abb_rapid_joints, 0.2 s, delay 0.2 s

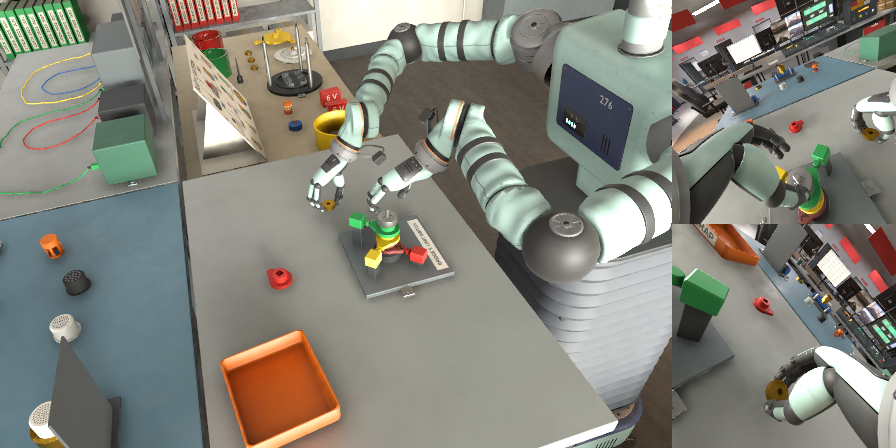R joints 67 63 -68 105 67 -66 76, 555 -207 41, 0 0 -100, 99 17 0, 24, tips 13 22 104, 20 58 105, 5 58 106. L joints 85 33 -67 114 80 -111 152, 474 -40 151, 9 -35 -93, -97 -25 0, 47, tips 13 -9 104, 20 -70 105, 5 -69 105. Torso joints 251. Base. Camera 736 682 754, -16 -74 -65, -96 27 -7
T_ROB_R: MoveAbsJ [66.5,63.2,-68.2,104.5,66.6,-66.2,75.6], vmax, fine, tool0;
T_ROB_R: g_MoveTo 23.7;
T_ROB_R: Set_thumb [12.7,21.7,104.2];
T_ROB_R: Set_index [20.1,57.5,104.8];
T_ROB_R: Set_middle [5.3,58.5,105.8];
T_ROB_L: MoveAbsJ [85.0,33.3,-67.4,113.8,79.5,-110.8,152.0], vmax, fine, tool0;
T_ROB_L: g_MoveTo 47.5;
T_ROB_L: Set_thumb [12.8,-9.3,104.4];
T_ROB_L: Set_index [19.9,-69.6,105.2];
T_ROB_L: Set_middle [5.3,-69.2,104.8];
Set_torso [251.4];
Set_base [0.0,0.0,0.0];

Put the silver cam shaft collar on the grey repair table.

T_ROB_R: MoveAbsJ [66.4,62.9,-68.2,104.5,66.3,-66.2,75.8], vmax, fine, tool0;
T_ROB_R: g_MoveTo 8.8;
T_ROB_R: Set_thumb [13.6,30.5,102.2];
T_ROB_R: Set_index [20.1,54.8,104.5];
T_ROB_R: Set_middle [5.2,53.8,104.5];
T_ROB_L: MoveAbsJ [84.8,33.3,-67.6,114.0,79.2,-110.7,152.1], vmax, fine, tool0;
T_ROB_L: g_MoveTo 47.9;
T_ROB_L: Set_thumb [12.9,-9.1,104.4];
T_ROB_L: Set_index [19.8,-69.2,105.2];
T_ROB_L: Set_middle [5.3,-69.3,104.9];
Set_base [-0.1,-0.1,0.0];
